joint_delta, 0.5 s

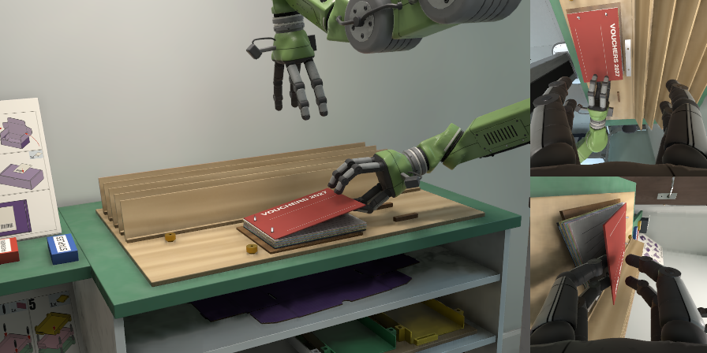R joints -23 -25 45 46 -110 59 53, 395 145 893, 21 92 -32, 0 33 95, 19, tips 18 -17 147, 18 17 147, -18 17 147, -18 -18 147. L joints 5 -26 89 50 124 152 -71, 461 200 1066, -3 -12 -99, 99 -11 -2, 126, tips 18 74 147, 18 -74 147, -18 -74 147, -18 74 147. Torso joints 846. Base. Camera -649 799 1257, 88 -41 -25, -43 -90 -3

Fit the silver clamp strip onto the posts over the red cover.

R569441556530395566519501t500500499i500500500m500500500r500500500 L385629412335478529525500t500500500i500500500m500500500r500500500 B500500500
